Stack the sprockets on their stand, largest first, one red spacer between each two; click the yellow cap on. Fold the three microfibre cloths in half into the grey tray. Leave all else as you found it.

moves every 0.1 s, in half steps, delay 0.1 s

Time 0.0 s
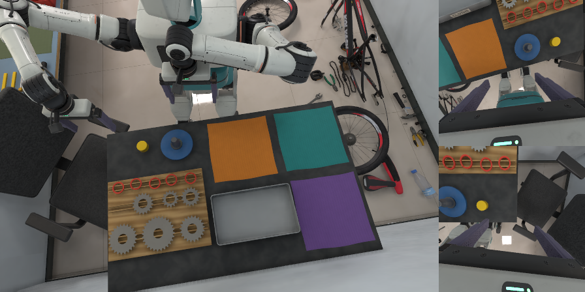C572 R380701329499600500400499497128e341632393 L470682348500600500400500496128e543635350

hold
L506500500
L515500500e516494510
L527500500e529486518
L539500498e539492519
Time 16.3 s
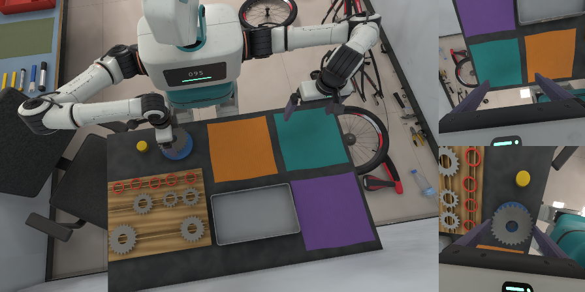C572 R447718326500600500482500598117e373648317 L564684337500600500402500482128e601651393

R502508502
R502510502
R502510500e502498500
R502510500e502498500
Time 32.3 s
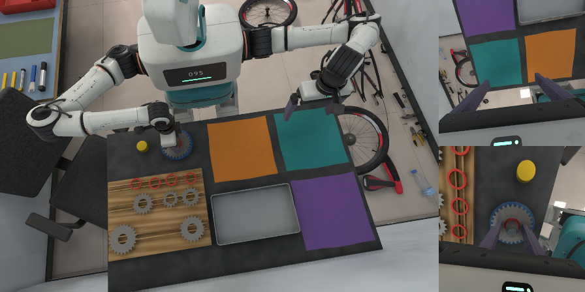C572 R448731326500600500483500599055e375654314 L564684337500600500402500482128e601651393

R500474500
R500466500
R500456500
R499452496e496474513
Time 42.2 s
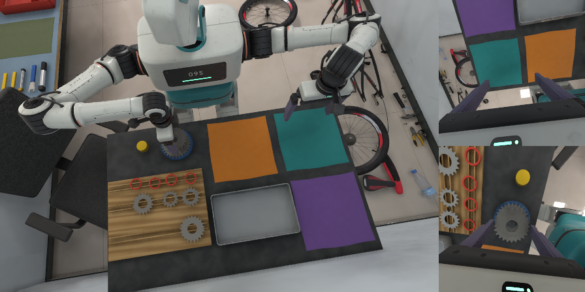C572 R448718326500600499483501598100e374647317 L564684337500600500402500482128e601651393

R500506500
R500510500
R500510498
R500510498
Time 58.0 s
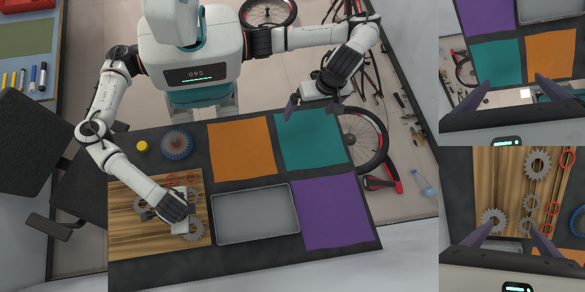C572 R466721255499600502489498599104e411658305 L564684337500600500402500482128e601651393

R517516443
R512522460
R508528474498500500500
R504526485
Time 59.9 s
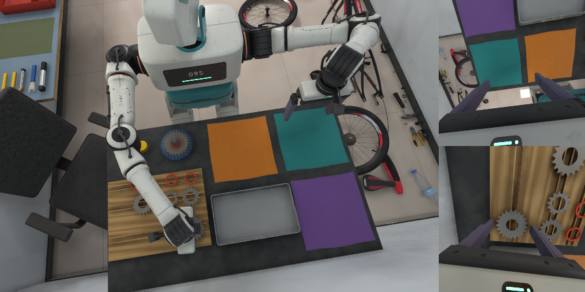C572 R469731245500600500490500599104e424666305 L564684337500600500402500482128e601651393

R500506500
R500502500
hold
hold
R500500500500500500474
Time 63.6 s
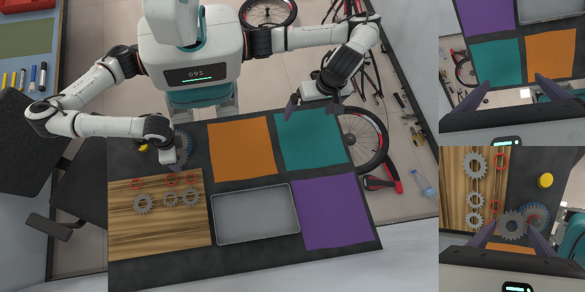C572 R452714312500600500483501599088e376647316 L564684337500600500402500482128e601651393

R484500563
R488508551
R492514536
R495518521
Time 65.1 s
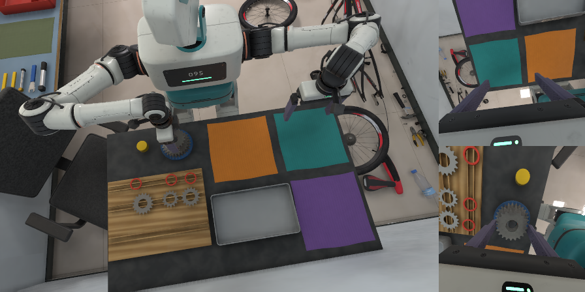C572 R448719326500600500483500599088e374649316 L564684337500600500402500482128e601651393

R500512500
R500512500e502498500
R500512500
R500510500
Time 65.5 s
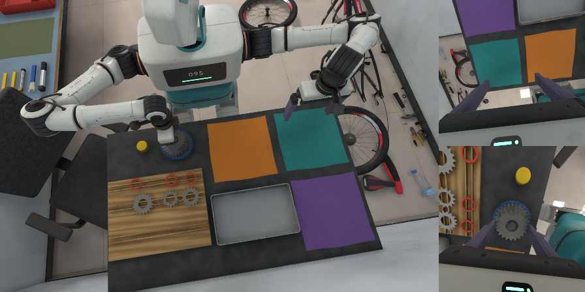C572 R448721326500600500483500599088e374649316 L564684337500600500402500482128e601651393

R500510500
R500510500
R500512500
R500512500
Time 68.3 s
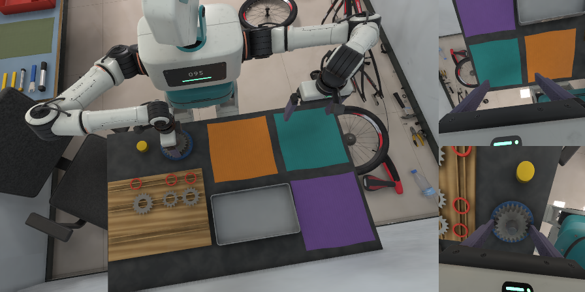C572 R448728326500600500483500599100e374652315 L564684337500600500402500482128e601651393

R499448496
R500446478
R499452456500498500460e494482511
R496472436500498502460
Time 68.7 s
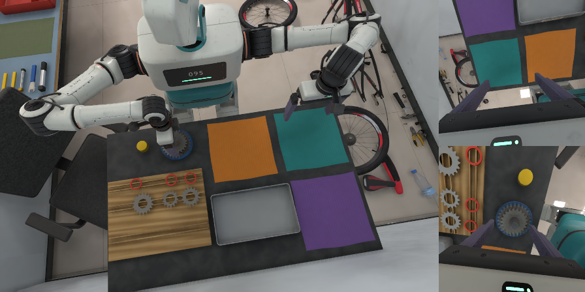C572 R448718323501600500483500599100e373649316 L564684337500600500402500482128e601651393

R496494422500500502460
R497508417
R497516417498500500460
R495522420498500500480
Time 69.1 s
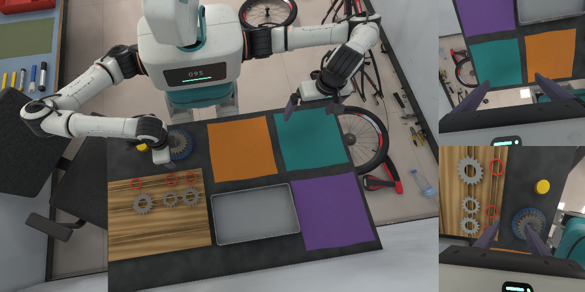C572 R447717304500600501482499598060e373651316 L564684337500600500402500482128e601651393

R496528422
R498536438
R499542458e505514493
R498536478
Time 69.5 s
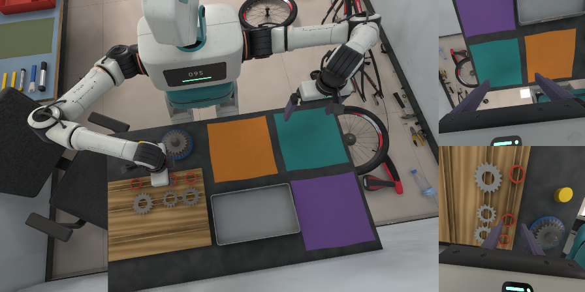C572 R446724292500600501482499598050e375655314 L564684337500600500402500482128e601651393

R501526492
R502514498498500498500
hold
hold
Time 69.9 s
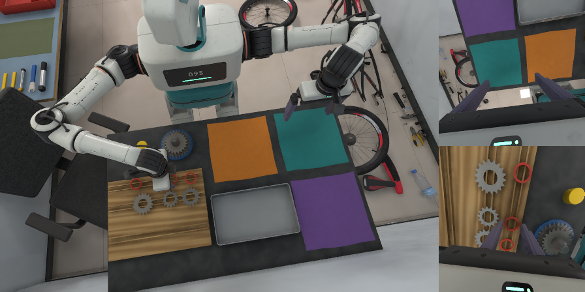C572 R446728289500600500482500598050e375657313 L564684337500600500402500482128e601651393

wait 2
R500502500
R500508502
R498512502
R498512500
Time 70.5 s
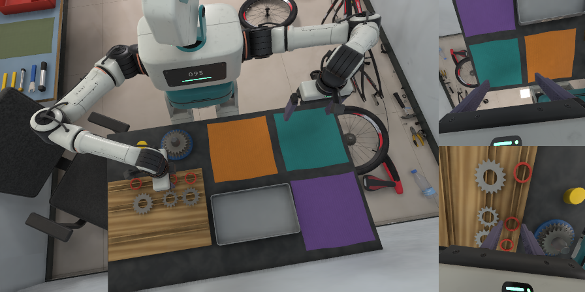C572 R446729290500600500482500598050e375658313 L564684337500600500402500482128e601651393

R500512500
R500512500
R500510500
R500506500
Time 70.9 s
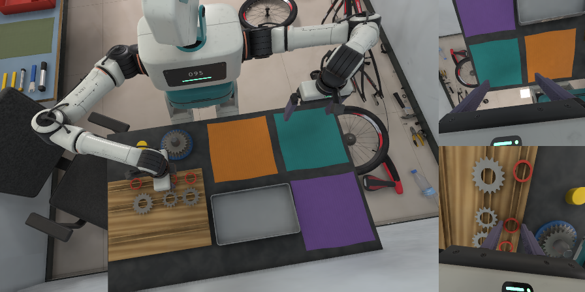C572 R446732290500600500482500598050e375659313 L564684337500600500402500482128e601651393

hold
hold
R500500500500500500482
hold
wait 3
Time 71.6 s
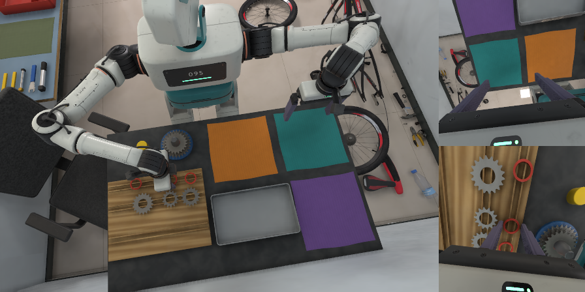C572 R446732290500600500482500598044e375659313 L564684337500600500402500482128e601651393

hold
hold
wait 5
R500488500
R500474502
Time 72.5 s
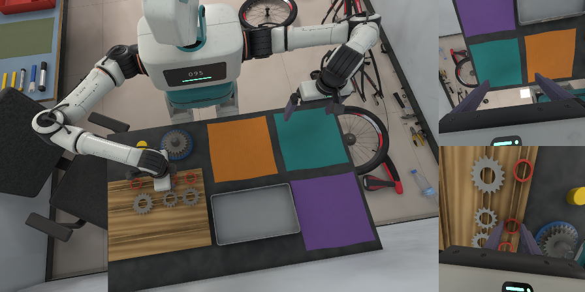C572 R446732290500600500482500598044e375659313 L564684337500600500402500482128e601651393

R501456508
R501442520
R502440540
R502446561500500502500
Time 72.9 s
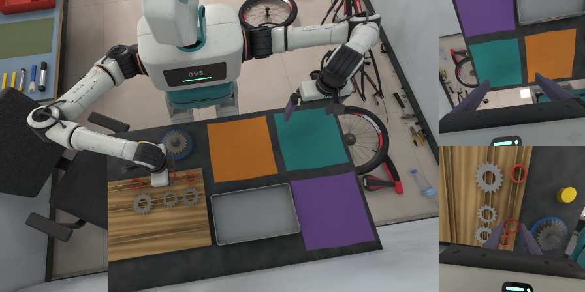C572 R446720295501600500482501598045e374654314 L564684337500600500402500482128e601651393

R502460573e496470513
R503474581e494472513
R503488585
R504496586
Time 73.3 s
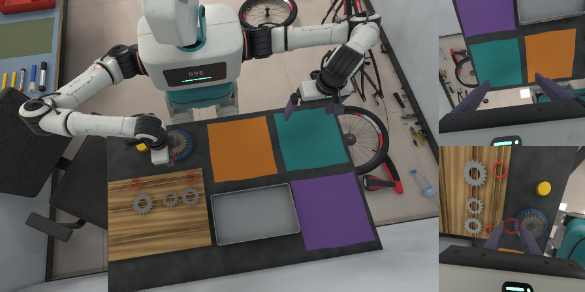C572 R447714312500600499482501598044e373648317 L564684337500600500402500482128e601651393

R503504581
R503510566
R503518542
R503522518
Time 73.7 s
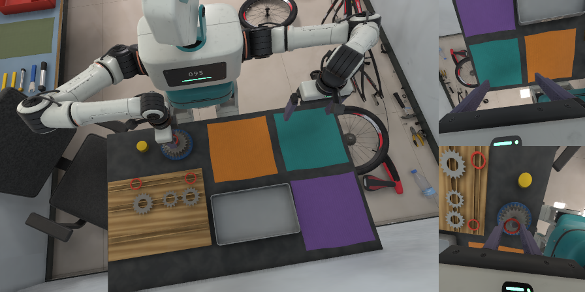C572 R448715325500600499482501598044e373647317 L564684337500600500402500482128e601651393

R501514506
hold
R500500500
hold
hold
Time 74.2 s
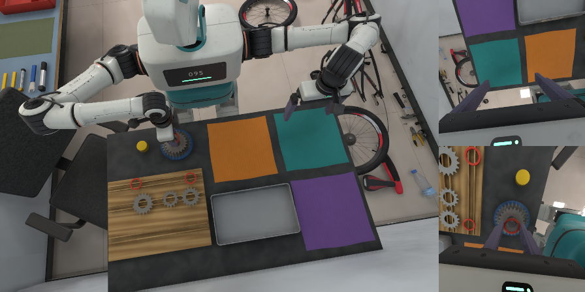C572 R448718326500600500482500598044e374648317 L564684337500600500402500482128e601651393

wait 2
R500504500
R500506498
R500508498
R500510498
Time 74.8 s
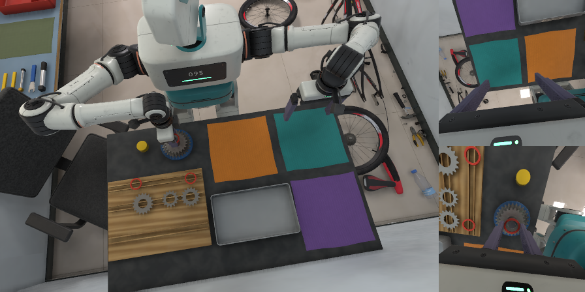C572 R448719326500600500482500598044e374648316 L564684337500600500402500482128e601651393

R498512500
R498512500e500498502
R500510500
R502510500
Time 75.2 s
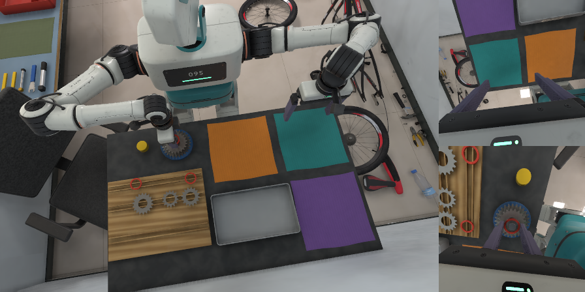C572 R448721326500600500482500598044e374648316 L564684337500600500402500482128e601651393

R500512500
R500512500
R500510500
R500510500
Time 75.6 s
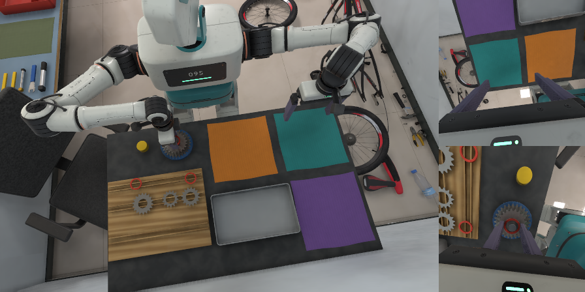C572 R448724326500600500482500598044e374650316 L564684337500600500402500482128e601651393

R500512500
R500512500
R500512500
R500512500
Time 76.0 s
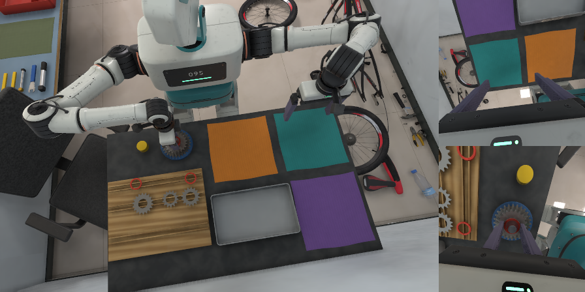C572 R448726326500600500482500598044e374651315 L564684337500600500402500482128e601651393

R500512500
R500510500
R500506500
R500504500
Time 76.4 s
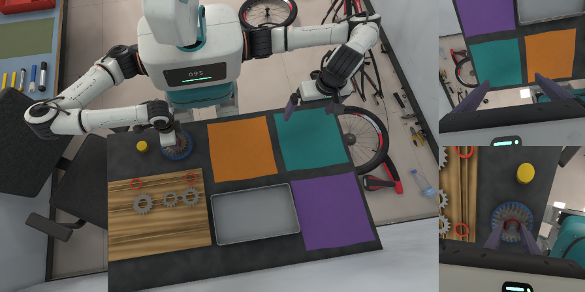C572 R448728326500600500482500598044e375652315 L564684337500600500402500482128e601651393

hold
hold
R500502500500500500511
hold
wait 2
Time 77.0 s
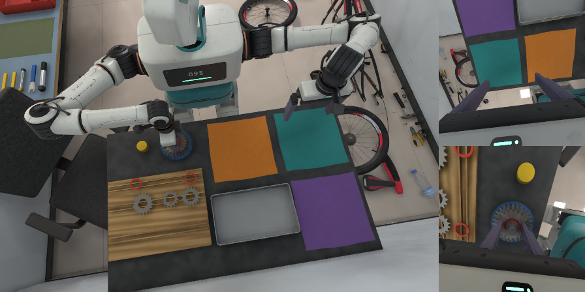C572 R448729326500600500482500598055e375652315 L564684337500600500402500482128e601651393

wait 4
R500492500
R500482500
R500468500
R497456496
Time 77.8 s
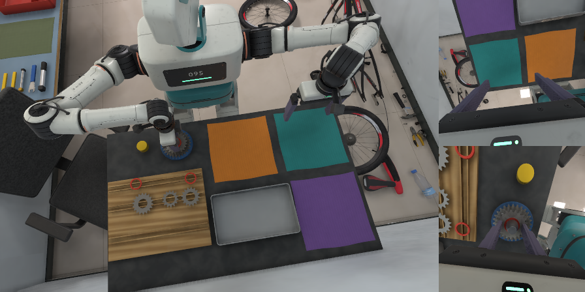C572 R448726326500600500482500598055e374650315 L564684337500600500402500482128e601651393

R491450483
R484454466
R477472443500502500500
R468492426500506500533e470510515
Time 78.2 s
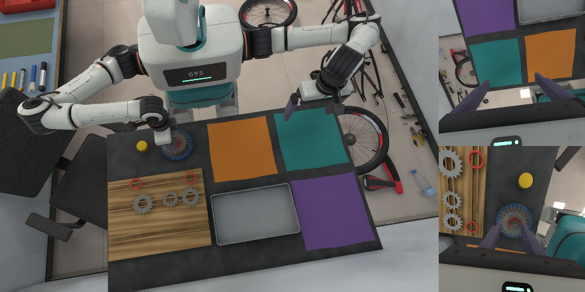C572 R446716321500600500482500598055e370649318 L564684337500600500402500482128e601651393

R463504419500508502500
R464506417500508502500
R464510417500508500500
R464512417498508500500
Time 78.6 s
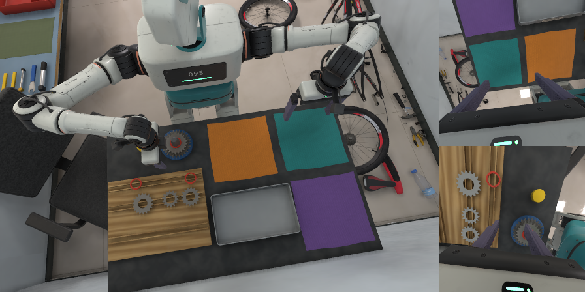C572 R438716303500600501488499599088e365653320 L564684337500600500402500482128e601651393

R465512419498508500500
R465512419498510500500
R465514419498510500500e502504498
R465514419498508500500
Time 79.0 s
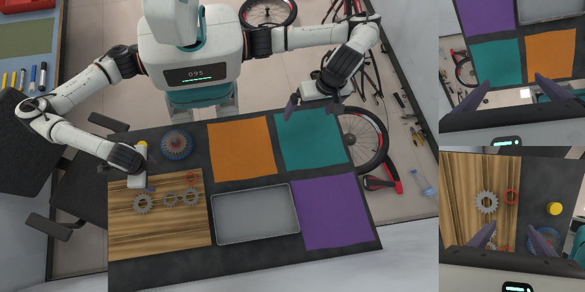C572 R429719285500600501495499600088e364656320 L564684337500600500402500482128e601651393

R468512424498508500500
R471516432498508500500
R480524449
R487532468
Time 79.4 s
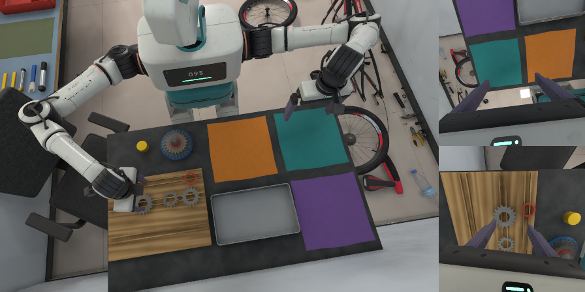C572 R422723270500600501501499600088e366658318 L564684337500600500402500482128e601651393

R494530485
R499522492
hold
hold
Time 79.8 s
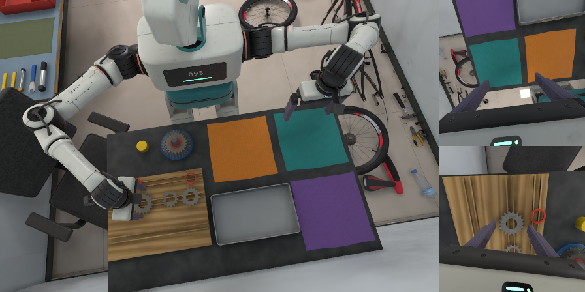C572 R421728267500600500500500600088e366660317 L564684337500600500402500482128e601651393

R500500502
hold
R500500500
hold
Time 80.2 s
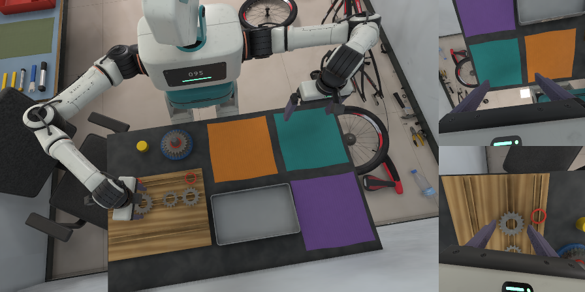C572 R421728267500600500500500600088e366660317 L564684337500600500402500482128e601651393

hold
R502502500
R502508500
R500512498
R500512498
R500510500
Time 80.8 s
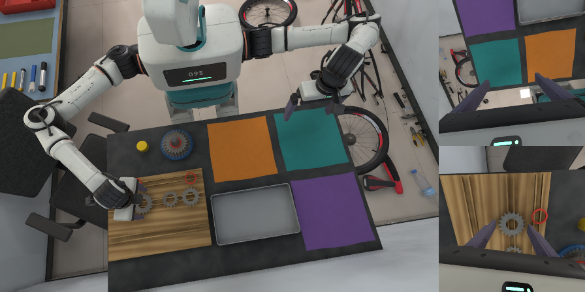C572 R421730266500600500500500600088e366661317 L564684337500600500402500482128e601651393

R500512500
R500512500
R500508500
hold
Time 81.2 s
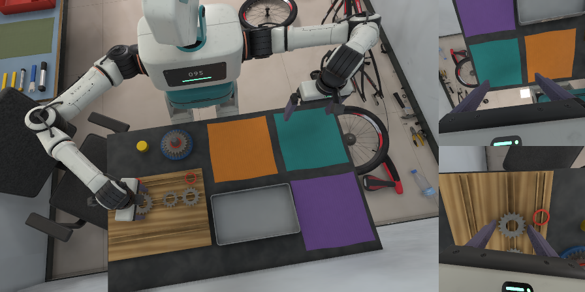C572 R421733266500600500500500600088e366662317 L564684337500600500402500482128e601651393

hold
R500500500500500500478
hold
hold
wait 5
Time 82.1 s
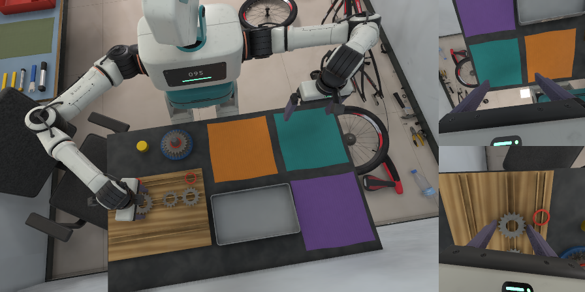C572 R421733266500600500500500600075e366662317 L564684337500600500402500482128e601651393

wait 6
R500492500
R500482500
R501468504
R504460512
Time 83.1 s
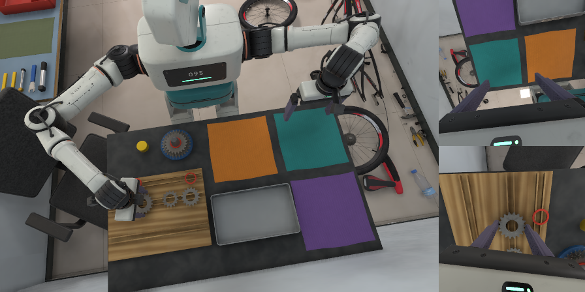C572 R421730267500600500500500600075e366661317 L564684337500600500402500482128e601651393

R513460528500498500500
R522464547500494500500
R526472563502494500500
R530476572502494500500e492480511
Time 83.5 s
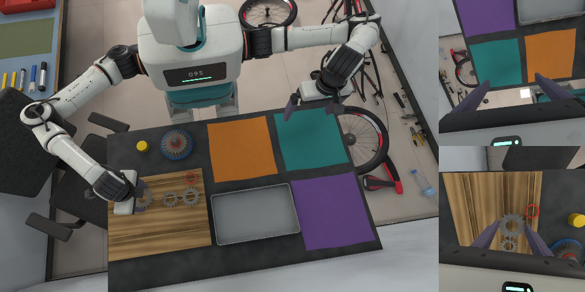C572 R424723272500600499498501600075e365658319 L564684337500600500402500482128e601651393

R532480576502492500500
R532480576500492500500
R532480576502494500500
R532482576502494500500
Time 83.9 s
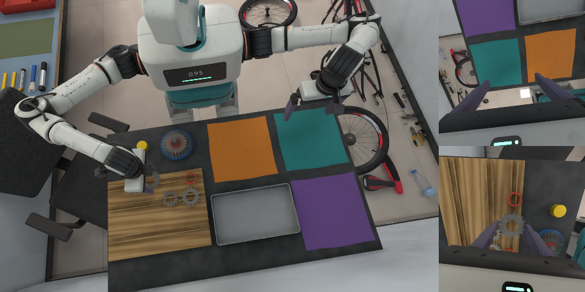C572 R432717290500600499493501600075e364654321 L564684337500600500402500482128e601651393

R535484577502492500500
R535486577502492500500
R533492578502492500500
R532496576502492500500e521478495
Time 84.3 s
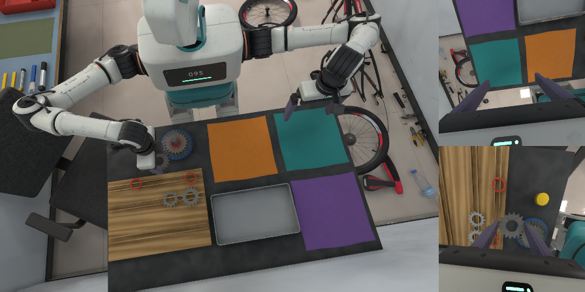C572 R439714305500600499488501599075e365652320 L564684337500600500402500482128e601651393

R532498572502494500500e525476494
R529502566502496500500
R523508553
R516514538
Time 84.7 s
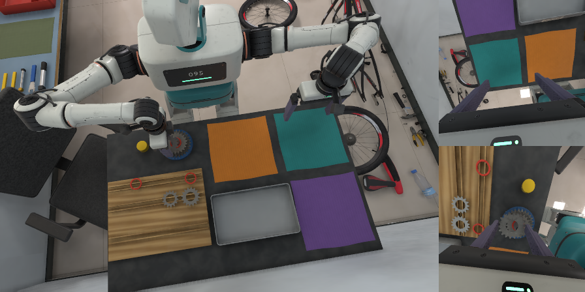C572 R446714322500600500483500599075e372647318 L564684337500600500402500482128e601651393

R509518521
R504518510500498500500
hold
R500502500
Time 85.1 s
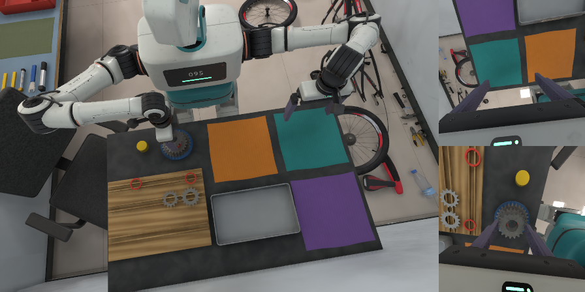C572 R448718326500600500482500598075e374647317 L564684337500600500402500482128e601651393

hold
hold
R500500500
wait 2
R500502500
R500504500
R500506500
